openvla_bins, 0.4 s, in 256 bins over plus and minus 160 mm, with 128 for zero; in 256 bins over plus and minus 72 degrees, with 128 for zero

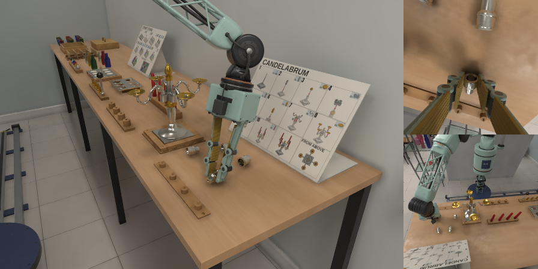R 43 105 846, -21 95 23, 71 31 -64, 30. Base. Camera 507, -2 -89 -45

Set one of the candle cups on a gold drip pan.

145 63 145 147 119 108 0 128 128 128
